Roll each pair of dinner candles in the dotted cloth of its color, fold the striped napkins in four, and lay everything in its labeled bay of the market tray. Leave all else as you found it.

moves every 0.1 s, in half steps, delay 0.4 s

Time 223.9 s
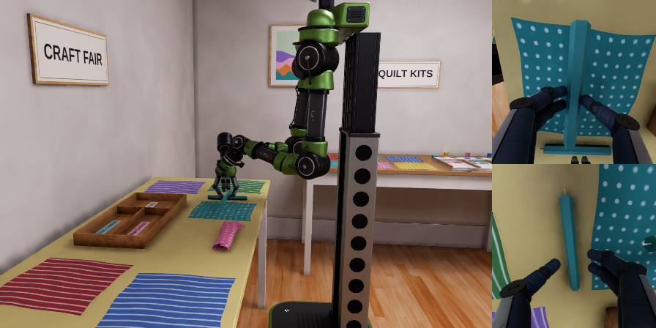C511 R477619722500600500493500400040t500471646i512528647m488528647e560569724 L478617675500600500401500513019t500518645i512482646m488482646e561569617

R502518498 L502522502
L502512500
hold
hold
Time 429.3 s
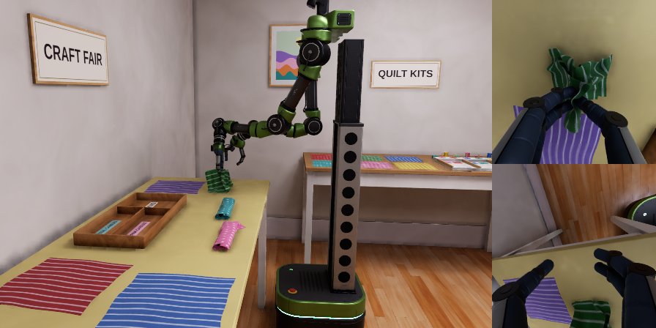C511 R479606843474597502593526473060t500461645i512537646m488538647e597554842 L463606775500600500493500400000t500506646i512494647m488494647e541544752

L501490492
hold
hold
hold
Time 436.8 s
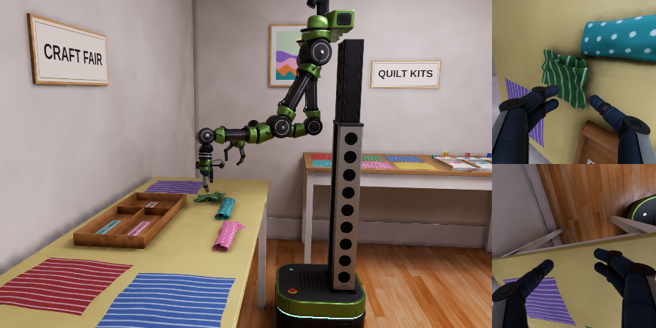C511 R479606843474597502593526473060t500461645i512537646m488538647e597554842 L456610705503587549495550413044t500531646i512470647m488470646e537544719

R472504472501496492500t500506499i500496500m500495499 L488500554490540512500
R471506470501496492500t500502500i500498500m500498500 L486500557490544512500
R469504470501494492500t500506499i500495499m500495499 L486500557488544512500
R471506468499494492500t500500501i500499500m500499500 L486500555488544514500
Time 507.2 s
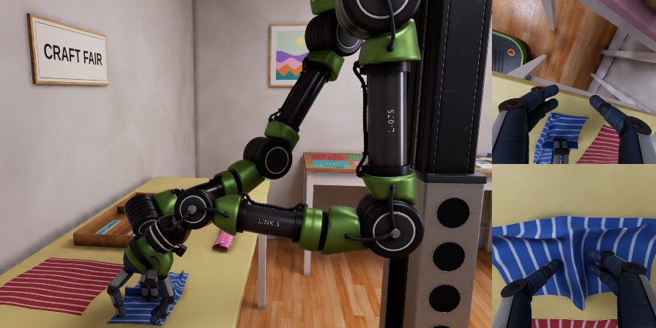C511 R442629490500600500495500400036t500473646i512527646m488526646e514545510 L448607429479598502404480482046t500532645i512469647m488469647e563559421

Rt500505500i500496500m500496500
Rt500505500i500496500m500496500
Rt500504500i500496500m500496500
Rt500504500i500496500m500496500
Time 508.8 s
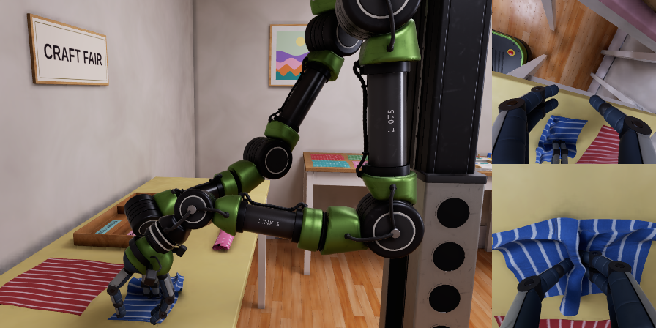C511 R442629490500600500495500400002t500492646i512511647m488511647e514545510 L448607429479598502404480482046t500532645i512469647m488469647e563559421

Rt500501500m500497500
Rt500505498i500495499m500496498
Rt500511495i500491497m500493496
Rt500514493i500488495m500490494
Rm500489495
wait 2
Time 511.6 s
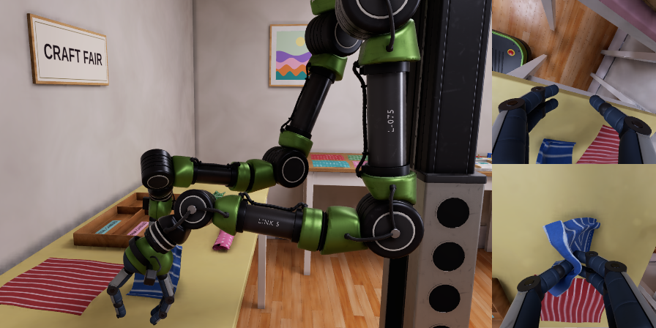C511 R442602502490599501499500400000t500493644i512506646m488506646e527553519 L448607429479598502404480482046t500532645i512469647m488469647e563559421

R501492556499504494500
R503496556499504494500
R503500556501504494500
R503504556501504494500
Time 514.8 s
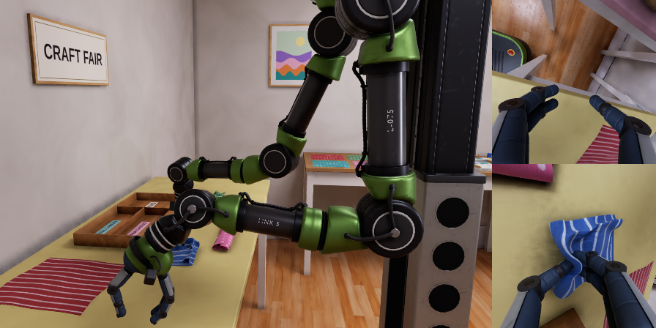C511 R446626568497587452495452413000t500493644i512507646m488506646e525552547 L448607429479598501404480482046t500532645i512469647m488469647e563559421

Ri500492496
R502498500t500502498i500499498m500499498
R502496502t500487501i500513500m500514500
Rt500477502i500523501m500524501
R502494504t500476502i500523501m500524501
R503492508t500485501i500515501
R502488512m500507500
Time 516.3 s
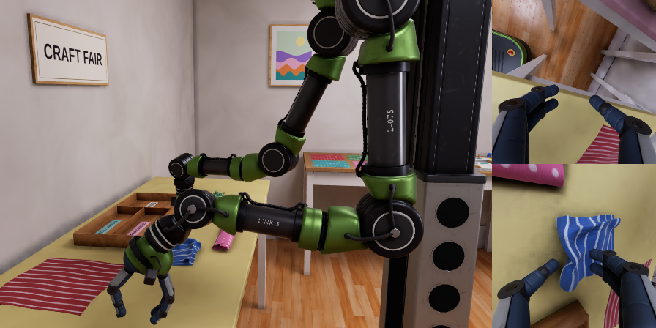C511 R446622572497587451495451413045t500468646i512530647m488531647e525552548 L448607429479598501404480482046t500532645i512469647m488469647e563559421

R503480506
R503480506
R502478504
R502478504
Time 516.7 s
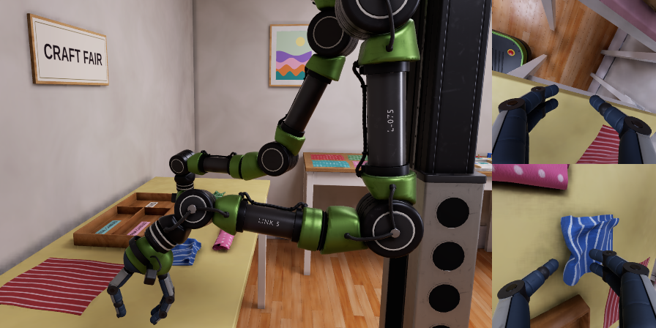C511 R446619575497587451495451413045t500468646i512530647m488531647e524552549 L448607429479598501404480482046t500532645i512469647m488469647e563559421

R502480504
R502482504
R502486502
R502490500
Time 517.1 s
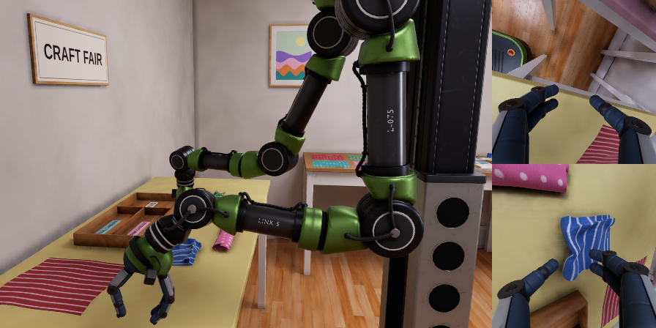C511 R446616576497587451495451413045t500468646i512530647m488531647e524552549 L448607429479598501404480482046t500532645i512469647m488469647e563559421

R502494500
hold
hold
R499496490502494502500 L497500504500502498500
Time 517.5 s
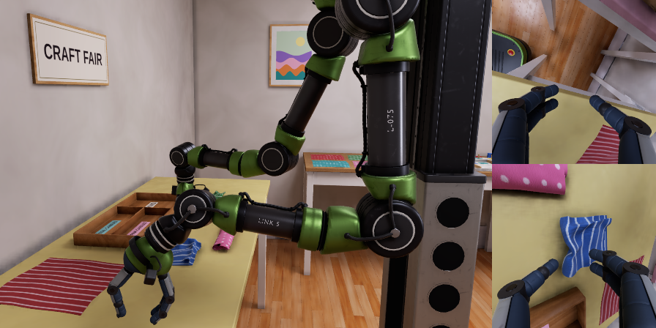C511 R446613576497587451495451413045t500468646i512530647m488531647e524552550 L448607429479598501404480482046t500532645i512469647m488469647e563559421

R495494478507486505500 L492500513
R491494463511476509500 L483502524499506496500
R490492451514468512500 L478502533499508496500
R487490445514464512500 L475502538499508494500
R487490443514462514500 L475502540499508494500
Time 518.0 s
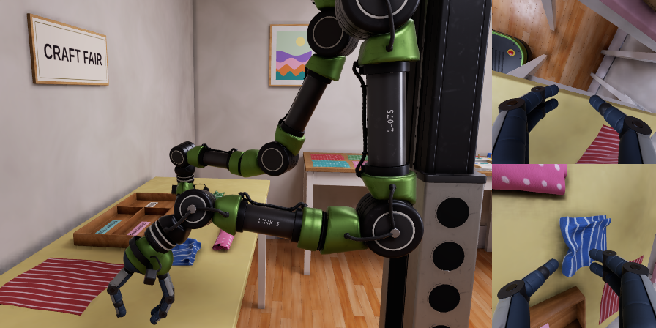C511 R446613576497587452496451413045t500468646i512530647m488531647e524552550 L448607429479598501404480482046t500532645i512469647m488469647e563559421

R487490443516462514500 L475502540499508494500
R487492443516462514500 L475502540499510494500
R487492443516462514500 L475502540499510494500
R487492443516460514500 L475502540499510494500
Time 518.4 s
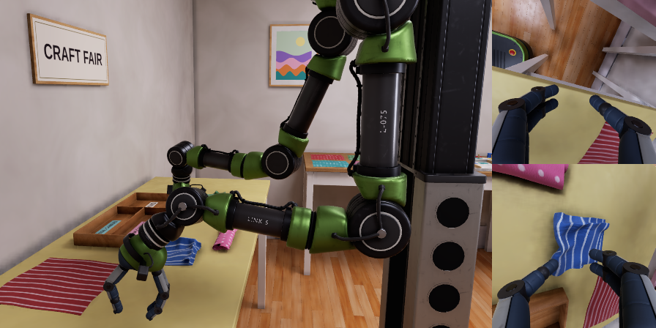C511 R444612568500591459516459410045t500468646i512530647m488531647e528554544 L444608435482598502402483486046t500532645i512469647m488469647e555560422

R489494443514460514500 L475502540497508494500
R487494443514462514500 L475502540499508494500
R489494443514462512500 L473502540499508496500
R487494443514462512500 L475502540499510496500
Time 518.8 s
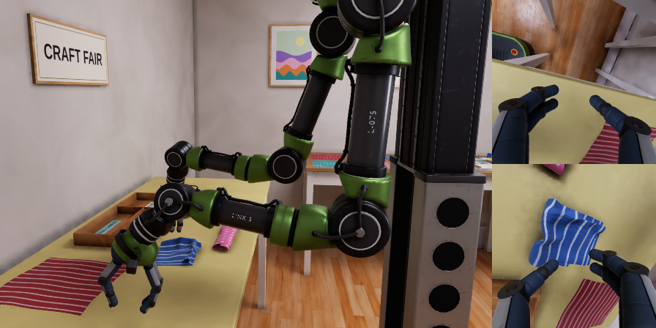C511 R441611559501594467537469412045t500468646i512530647m488531647e531555540 L440609441486599502401486491046t500532645i512469647m488469647e550560423

R487496443513460510500 L475502540499510494500
R485500443513458508500 L475502540499510494500
R485500443513458504500 L475502540499508494500
R485502443513458504500 L475502540499508494500
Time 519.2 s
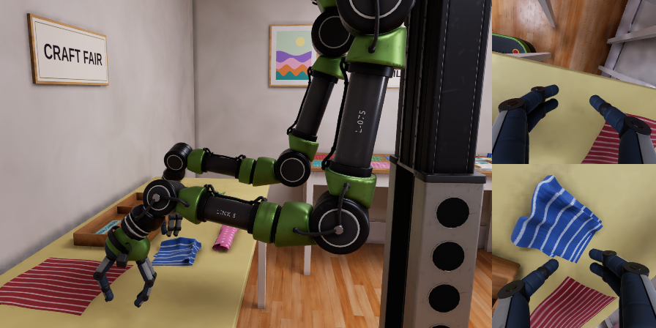C511 R438610548500597477561482423045t500468646i512530647m488531647e535557536 L435609449490599501401490497046t500532645i512469647m488469647e540559426

R485500443513458504500 L473502542499508494500
R485502443513458504500 L473502540499510494500
R485502443513460504500 L475502540499510494500
R485504443513460504500 L477502539499510496500
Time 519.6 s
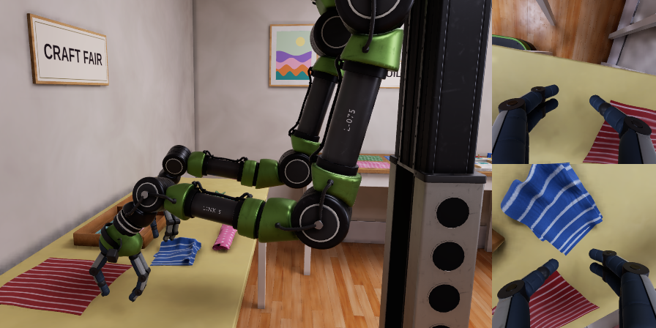C511 R436610539501599485579490440045t500468646i512530647m488531647e536557533 L430610456494600501400493503046t500532645i512469647m488469647e533557429

R487504447510462503500 L477500537499508496500
R490502453508466503500 L480500533499506496500
R491500465506474503500 L485500524499506496500
R495500476504484501500 L490500515
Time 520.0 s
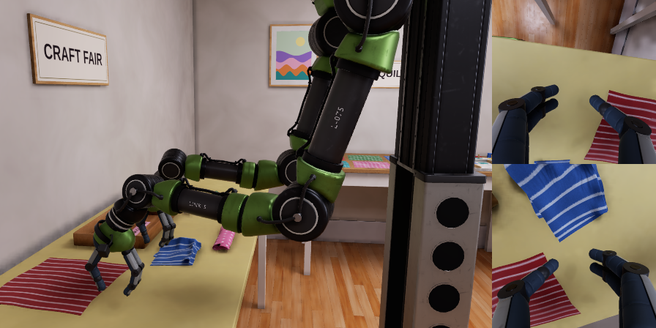C511 R433610531501600492591496458045t500468646i512531647m488531647e535557532 L426611463497600500400497508046t500532645i512469647m488469647e527556432

R498500488502492502500
hold
hold
hold
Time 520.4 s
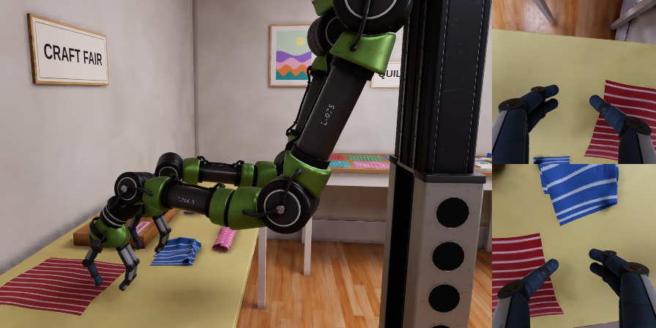C511 R431611522500600499598499478045t500468646i512531647m488531647e534556530 L422611468500600500401500512046t500532645i512469647m488469647e520553435

B501500500
B507494500
B518484500
L499500504 B527476500
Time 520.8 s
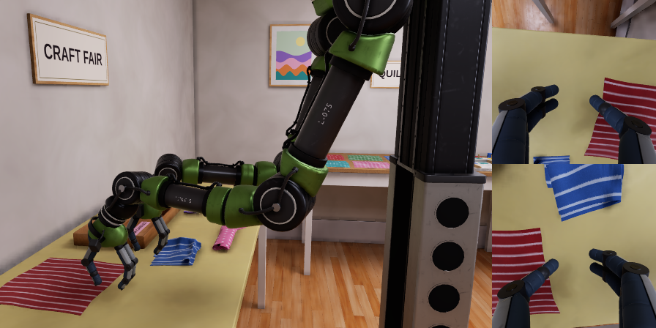C511 R430611521500600500598500481045t500468646i512531647m488531647e533556529 L421611469500600500401500513046t500532645i512469647m488469647e519553435

B530474499
B524479499
R502498500 B512489499
hold
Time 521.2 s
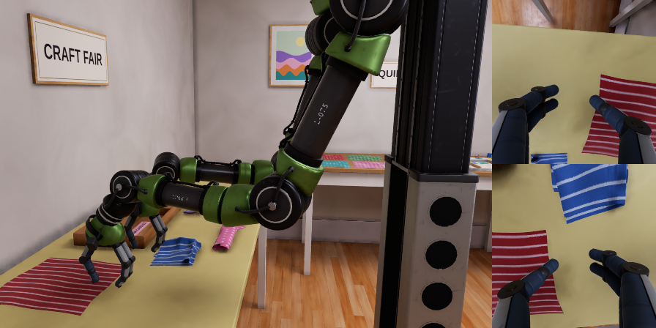C511 R425611526499600500598501481045t500468646i512531647m488531647e527556535 L416611474500600501401500513046t500532645i512469647m488469647e513553442

hold
hold
hold
hold
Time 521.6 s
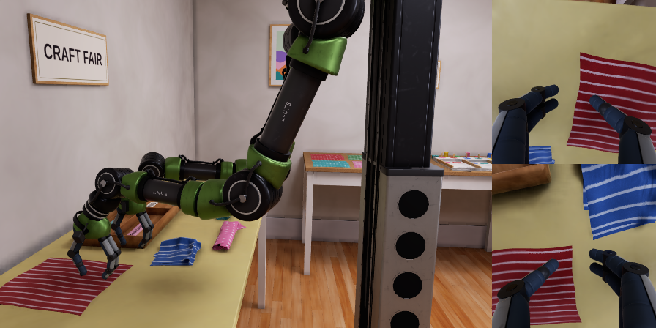C511 R416613536501600499598499481045t500468646i512531647m488531647e521556542 L407612484501600499401501514046t500532645i512469647m488469647e507553448

hold
hold
hold
hold
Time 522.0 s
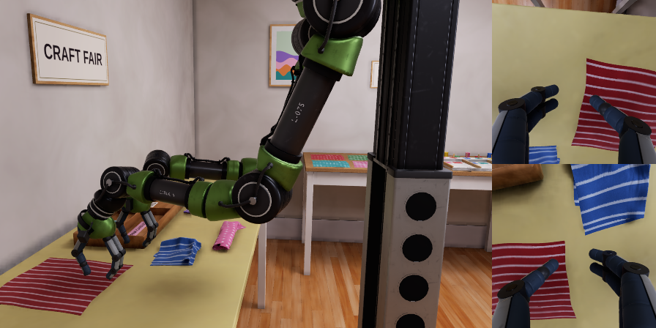C511 R419611532500600500598500481045t500468646i512531647m488531647e522556541 L410611481500600500401500513046t500532645i512469647m488469647e508553447

hold
hold
hold
hold
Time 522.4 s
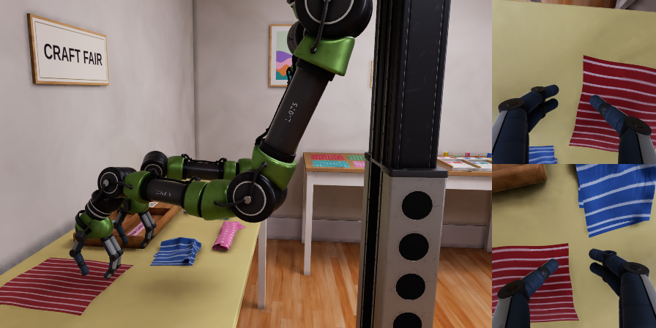C511 R418611534500600500598500481045t500468646i512531647m488531647e522556542 L409611482500600500401500513046t500532645i512469647m488469647e507553448

R502498500 L502498500
R504496499e498510500 L504496499e498510500
Re498518500 Le498518500
Re496526501 Le498526500
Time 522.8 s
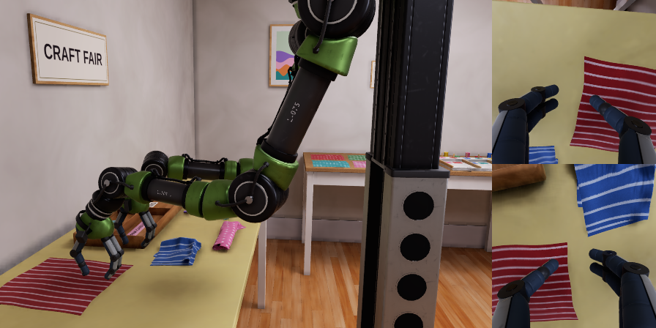C511 R418611533500600500598500481045t500468646i512531647m488531647e521556541 L409611482500600500401500513046t500532645i512469647m488469647e507553448

Re494528499 Le496528501
R500496500e494534499 Le496534501
Re494538499 L502496500e494538501
Re492544499 Le494542503
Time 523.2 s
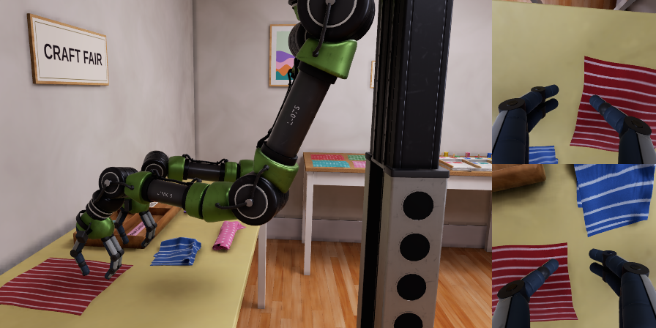C511 R418611533500600500598500481045t500468646i512531647m488531647e522558541 L409611482500600500401500513046t500532645i512469647m488469647e507554448

Re490546499 Le492546503
Re490548499 Le490548503
Re488548498 Le490548503
Re488548498 Le488546504
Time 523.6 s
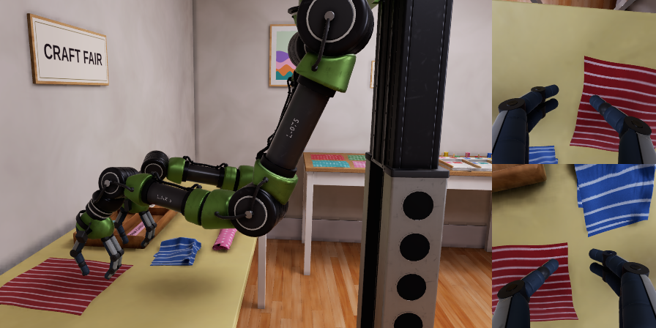C511 R418611533500600500598500481045t500468646i512531647m488531647e521563541 L409611482500600500401500513046t500532645i512469647m488469647e507560448

Re486546498 Le488546504
Re486546498 Le487544506
Re484546498 Le487544506
Re482546498 Le485544506
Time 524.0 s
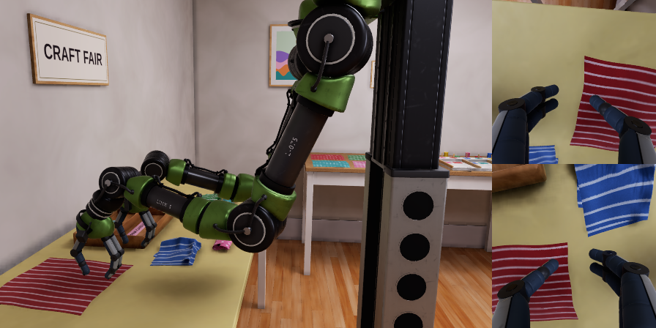C511 R418611533500600500598500481045t500468646i512531647m488531647e520574541 L409611482500600500401500513046t500532645i512469647m488469647e506570448

Re482546498 L502500500e485544506
R502500500e482542498 Le485540506
Re484536498 Le487534506
Re486528498 Le486528504
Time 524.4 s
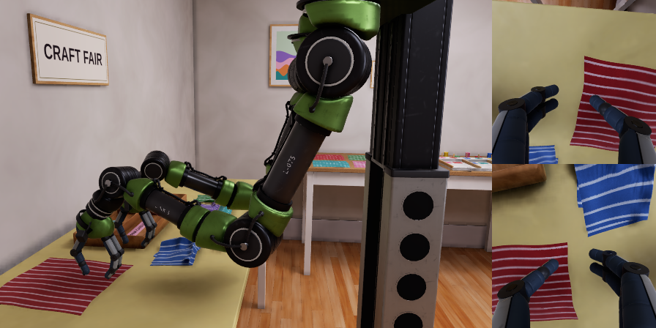C511 R418611533500600500598500481045t500468646i512531647m488531647e517582541 L409611482500600500401500513046t500532645i512469647m488469647e504578449

Re488522498 Le488522504
R502500500 L502500500
Re492510499 Le494510503
hold
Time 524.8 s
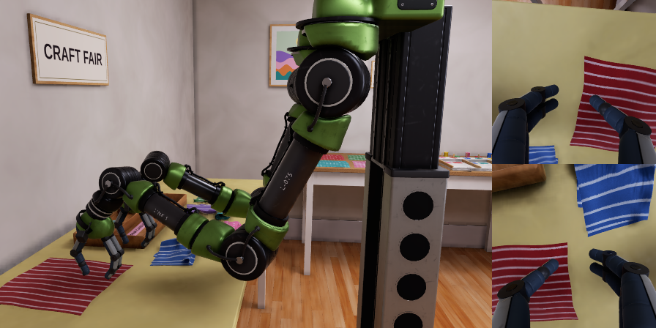C511 R418611533500600500598500481045t500468646i512531647m488531647e516587541 L409611482500600500401500513046t500532645i512469647m488469647e503584449

hold
hold
hold
R492502499 L492504499
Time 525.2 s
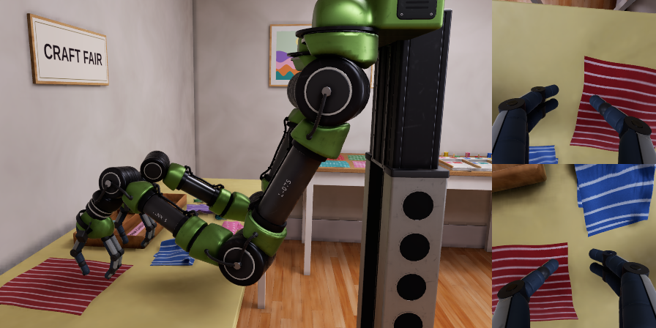C511 R418611533500600500598500481045t500468646i512531647m488531647e514590540 L409611482500600500401500513046t500532645i512469647m488469647e502587450

R480506501 L480506501
R464510503 L462510501
R452514502 L450514503
R446516503 L444518501
R444516501 L442516502
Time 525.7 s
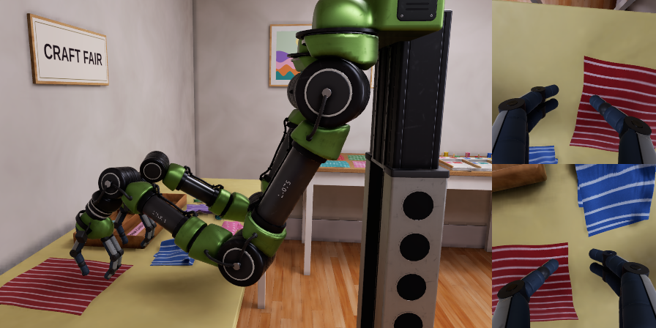C511 R417611533500600500598500481045t500468646i512531647m488531647e514591540 L408611482500600500401500513046t500532645i512469647m488469647e501587450

R444516503 L444516501
R444516503 L444516501
R444516503 L444516501500502502500
R442516504 L442516504
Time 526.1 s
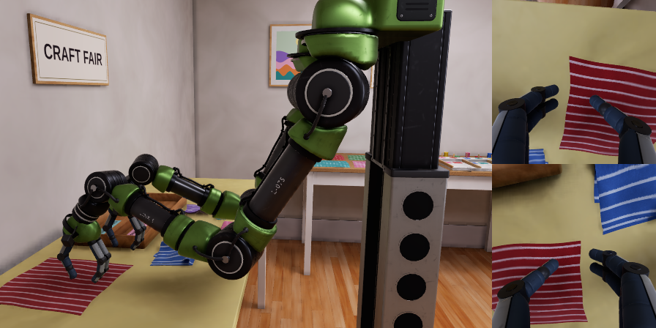C511 R409614534500600500598500481045t500468646i512531647m488531647e508588540 L400614482501600500401501514046t500532645i512469647m488469647e495584451

R442516504 L442516504
R444516503 L442516502
R444516503 L442516502
R444516503500498502500 L442516502
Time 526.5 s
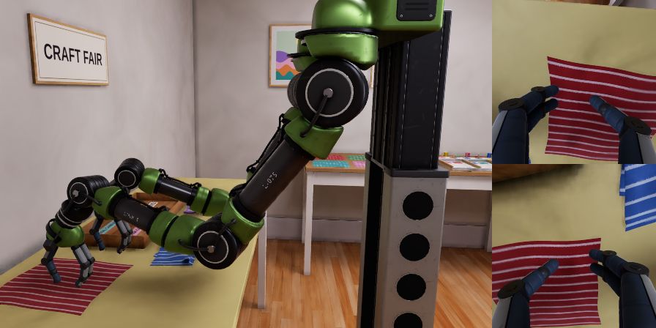C511 R397618535500600500598500481045t500468646i512531647m488531647e498583540 L388618483500600500401500514046t500532645i512469647m488469647e486578453

R446520503 L444520503
R452526502 L450526503
R464532501 L464532501
R476536501 L478536501
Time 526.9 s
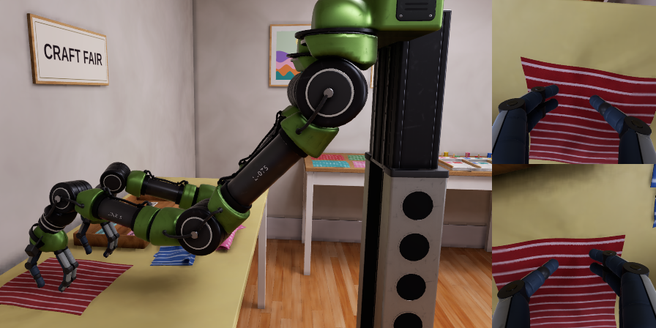C511 R387621535500600500598500481045t500468646i512531647m488531647e490578540 L377621483500600500401500514046t500532645i512469647m488469647e477570455

R490530499 L490532499
R498522500 L498522500
R500510500
L504506499500502500500
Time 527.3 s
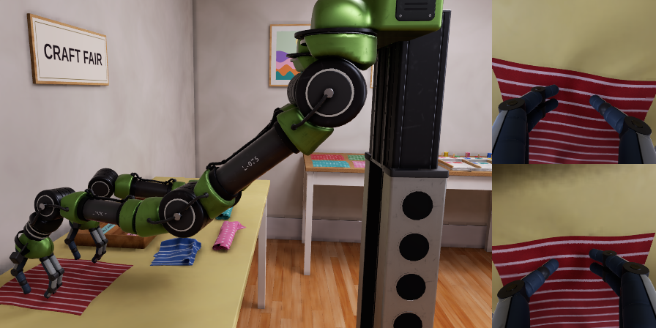C511 R379626536500600500598500482045t500468646i512531647m488531647e484572539 L370626484500600500401500514046t500532645i512469647m488469647e470562456

hold
hold
hold
Rt500505500i500496500m500495500 Lt500496500i500504500m500504500
